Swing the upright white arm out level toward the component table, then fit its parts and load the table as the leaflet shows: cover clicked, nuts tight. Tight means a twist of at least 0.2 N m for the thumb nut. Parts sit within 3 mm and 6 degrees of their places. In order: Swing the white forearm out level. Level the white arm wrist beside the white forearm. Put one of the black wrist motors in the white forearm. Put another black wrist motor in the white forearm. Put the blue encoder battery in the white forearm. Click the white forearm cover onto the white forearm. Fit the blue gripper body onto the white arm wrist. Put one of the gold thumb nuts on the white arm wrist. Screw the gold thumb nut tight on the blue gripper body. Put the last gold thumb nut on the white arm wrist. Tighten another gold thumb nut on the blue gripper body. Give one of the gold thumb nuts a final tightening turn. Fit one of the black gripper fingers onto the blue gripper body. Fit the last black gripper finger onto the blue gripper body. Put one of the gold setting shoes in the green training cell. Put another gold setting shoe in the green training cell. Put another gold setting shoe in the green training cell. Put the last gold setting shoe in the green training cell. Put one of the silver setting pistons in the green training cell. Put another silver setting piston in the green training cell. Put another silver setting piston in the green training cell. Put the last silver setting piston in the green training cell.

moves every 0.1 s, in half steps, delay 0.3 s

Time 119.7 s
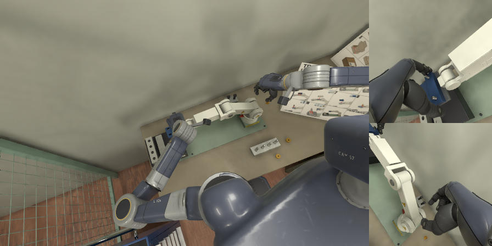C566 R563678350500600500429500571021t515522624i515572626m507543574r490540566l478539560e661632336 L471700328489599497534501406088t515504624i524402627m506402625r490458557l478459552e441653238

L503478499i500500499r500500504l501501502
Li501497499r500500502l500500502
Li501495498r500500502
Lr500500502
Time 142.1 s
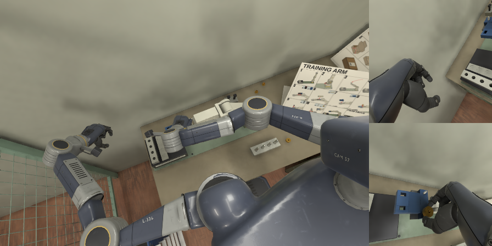C566 R472697322500600501509499600014t514526624i515566626m507545563r490543555l478542551e547647317 L395678308500600500483500401021t515478624i515428625m506457574r490460566l478461560e439625225

R504500500499398497500t501500500i500502500m500499505r500498504l500498504e572506574
R505498498500398500500i500502501m500498507r500499503l500499503
R503498497500398500500m500498507r500498506l501498505
R503498499500404500500m499500506r500499504l500499503e557502540
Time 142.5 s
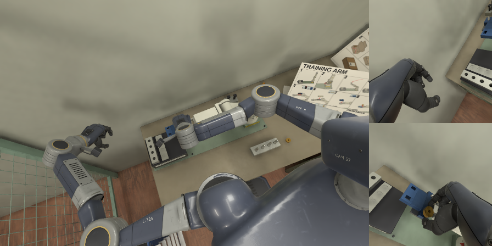C566 R472697322500600500458500591018t514524624i515568625m507545563r490543555l478542551e557649329 L395678307501600500483500401021t515478624i515428625m506457574r490460566l478461560e439625225

R503498499497410501500m499501504e540486533
R503498499497416501500m500500502r500500502l500500502
R501496503499420502500m500501502r500500502
R500498500499422502500r500500502l501500502
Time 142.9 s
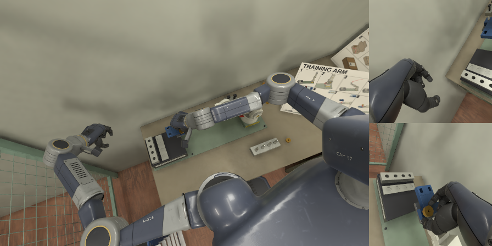C566 R473697322501600501407500538018t515524624i515570626m507543571r490540562l478539556e571650341 L396678308500600500483500401021t515478624i515428625m506457574r490460566l478461560e439625225

R502498501498420499500r500500502
R503498499498418499500r500500502l500500502
R503498499500420500500l500500501
R503498499502424501500e436476463
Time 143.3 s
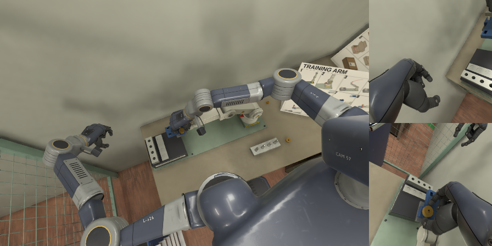C566 R473697322500600501404501470018t515524624i515570626m506544574r490540564l479539558e573650342 L395678308500600500483500401021t515478624i515428625m506457574r490460566l478461560e439625225

R503498499500428500500
R503498497499442502500
R504498495499470502500
hold
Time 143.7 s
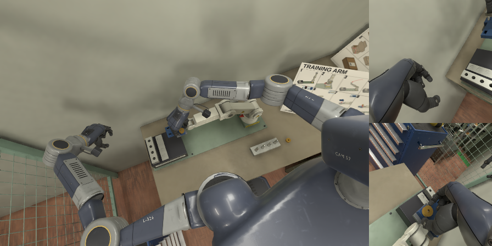C566 R472697323501600501437501422018t515524624i515570626m506544574r490540566l478539559e560646334 L395678308500600500483500401021t515478624i515428625m506457574r490460566l478461560e439625225

hold
Rt500504501i500494500
hold
Rt500504500i500494500
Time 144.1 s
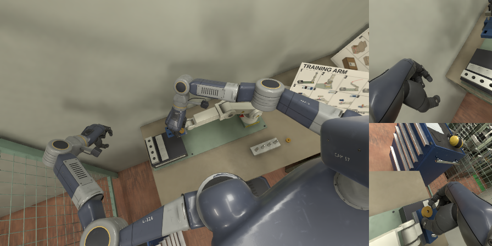C566 R472697322500600500453500412018t515524624i515570626m506544574r490540566l478539559e556645331 L395678307501600500483500401021t515478624i515428625m506457574r490460566l478461560e439625225

Rt500506500i500498500
Rt501505499i501495499
Rt501512497i502487496m500500498r500500498l501500498
Rt502519494i503480493m500500497r500500497
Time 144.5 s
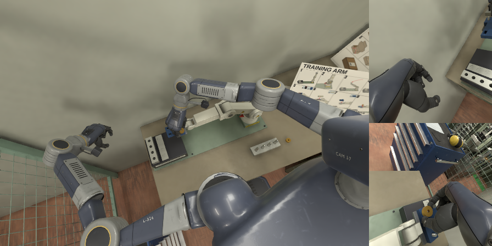C566 R472697322500600500453500412013t515527625i515565626m506544574r490540566l478539559e556645331 L395678307500600500483500401021t515478624i515428625m506457574r490460566l478461560e439625225

Rt502520493i503479492m500500497l501500497
R505498498500514500500t502521493i503479492m500500497r500500497
R505498498502542501500t502518495i503481494m500500497r500500497l500500498
R505498498502562501500t502512497i502488497m500500497r500500497l500500498e559522546
R504498500500572500500t502511497i502490497m500500497r500500497l500500498
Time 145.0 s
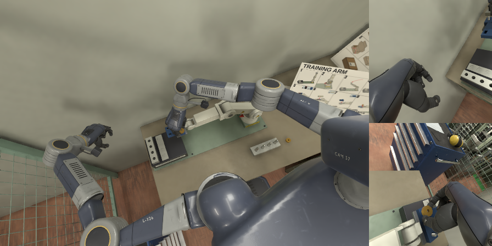C566 R472697322500600500452500412010t515529624i515563625m506544571r490540563l479539557e556645331 L395678308501600500483500401021t515478624i515428625m506457574r490460566l478461560e439625225

R505498498499578502500t502513496i502487496m500500497l500501498
R503498497499582502500t503516496i502484495m500500497r500501497l500501498
R503498497499584502500t504518495i503481494m500500497l500501498e525522507
R503498497500584500500t504520494i503480493m500500497e507548484
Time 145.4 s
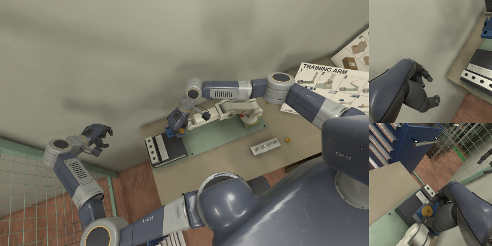C566 R473697322500600501413501450011t514529624i516564626m506544567r491540559l479540554e571650341 L396678308500600500483500401021t515478624i515428625m506457574r490460566l478461560e439625225

R502498496500588500500i503479493m500501498r499501499l500501499e488566462
R501498498502598501500l500501499e471554452
R501498498502606501500r499501499
R501498498502610501500
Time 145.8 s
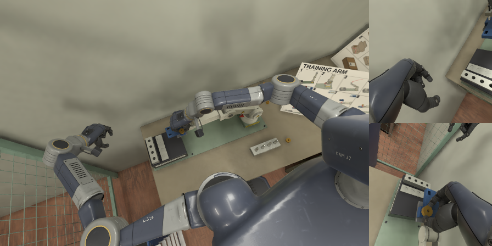C566 R473697322500600500401500511010t514529624i515563625m507545563r490541557l478541552e574658339 L396678308500600500483500401021t515478624i515428625m506457574r490460566l478461560e439625225

R501498498503610499500
R500498500501608498500t505521493r500501499e417472435
R500498500503606499500
R501498498503602499500
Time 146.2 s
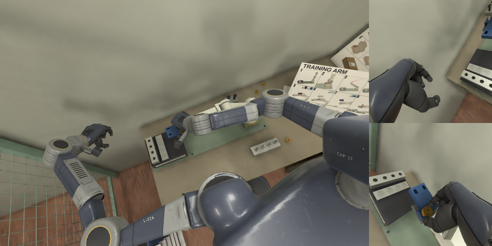C566 R473697322499600500431500573011t513528624i515563626m507545563r490542556l478542551e567662331 L396678307500600500483500401021t515478624i515428625m506457574r490460566l478461560e439625225

R502496496500590500500t505516496i503485495
R502496495501552498500t502506499i501495499
R502498495501510498500t500499500i500501500
R503498497500486500500t500497500i499501500
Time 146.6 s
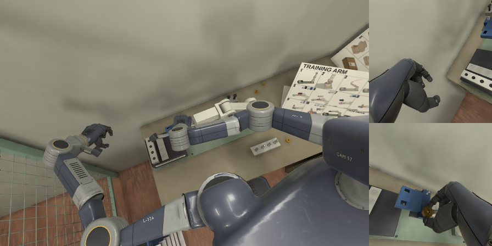C566 R473697323499600500501500600011t513528624i515563626m507545563r490543556l478542551e551656316 L396678307500600500483500401021t515478624i515428625m506457574r490460566l478461560e439625225

R505498498500472500500t500496500i500502499
R505498498501442498500t500495500i500503499e537520549
R503500497501412498500t501497500i500505499m500498503r500498504l500499504
R504500500500400500500t502499500i500503500m500500506r500499503l500499503
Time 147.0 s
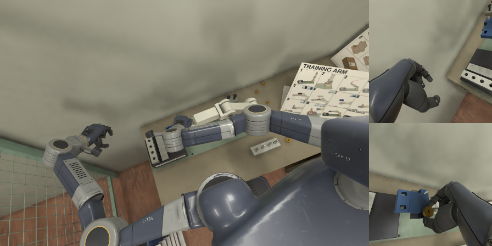C566 R472697322499600500504500600015t513526624i515566626m507545563r490543556l478542551e548655313 L395678308500600500483500401021t515478624i515428625m506457574r490460566l478461560e439625225

R504498500498400499500m500500506r500498506l501498506e572522565
R504498500498400499500m500500506r500499504l501499503
R503500497500398500500i500499500m500499504l500500503e561506549
R502498496500400500500m500499504r500500502l500500502
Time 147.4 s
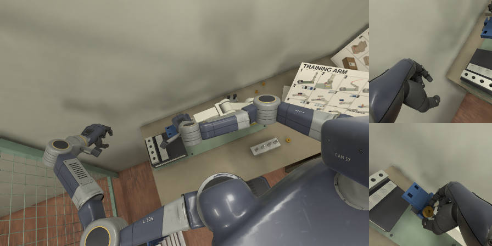C566 R472697322500600500438500579019t514523624i515571625m507545568r490541560l478540555e562661328 L396678307500600500483500401021t515478624i515428625m506457574r490460566l478461560e439625225

R503496499498402499500r500500502l501499502
R502496501497406501500r500500502l501500501
R501498503497410501500r500500502l501500501e499478513
R502498501497412501500r500500502l500500501
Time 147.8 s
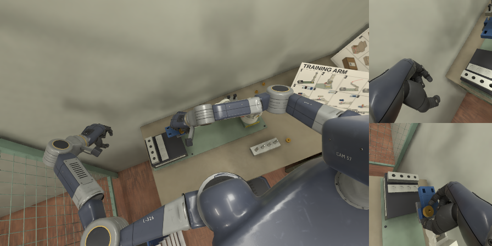C566 R473697322501600501403501524018t514523624i515570625m507543573r490540563l478540558e572662335 L396678307500600500483500401021t515478624i515428625m506457574r490460566l478461560e439625225

R502496501497412501500
R501498498500414500500
R501498498500422500500
R503498499500428500500
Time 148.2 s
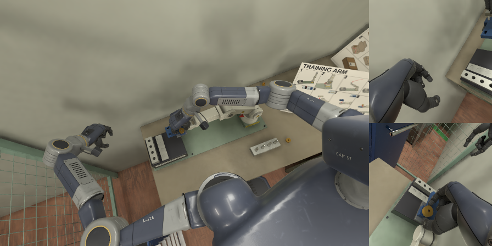C566 R473697322501600501409501458018t514523624i515570625m507543574r490540566l479539560e573658338 L396678308500600500483500401021t515478624i515428625m506457574r490460566l478461560e439625225

R503498497499442502500
R504498495499470502500
R505498498500492500500
hold
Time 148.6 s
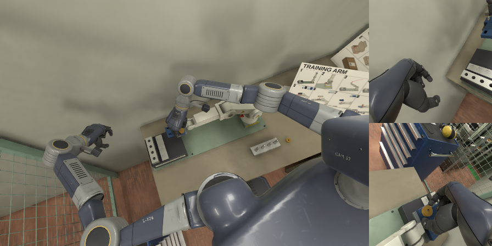C566 R472697322500600500450500413018t514523624i515570625m507543574r490540566l478539560e557649330 L395678307500600500483500401021t515478624i515428625m506457574r490460566l478461560e439625225

hold
Rt501505500i500495500
hold
Rt500505500i500495500
